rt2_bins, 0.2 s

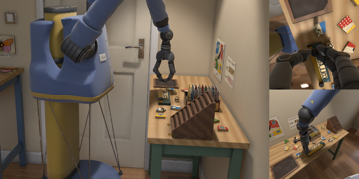R 500 84 912, 0 0 -100, 99 -13 0, 14, tips 0 -19 176, 15 17 178, -15 17 177. Base. Camera 824 -1874 1414, -24 93 -28, 97 26 3

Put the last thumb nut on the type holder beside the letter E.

0 117 120 120 127 128 177 255 128 128 128 128 128 128 128 128 128 128 128 128
